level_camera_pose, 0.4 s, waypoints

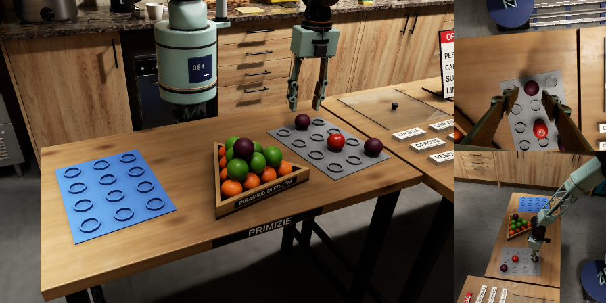R 264 489 1087, -1 100 -1, 98 1 20, 67. Base. Camera 591, 1 53 85, 100 -2 0
R566622522499600499598501520067 B500500500

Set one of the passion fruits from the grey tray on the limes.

R567625523500600500598500520067
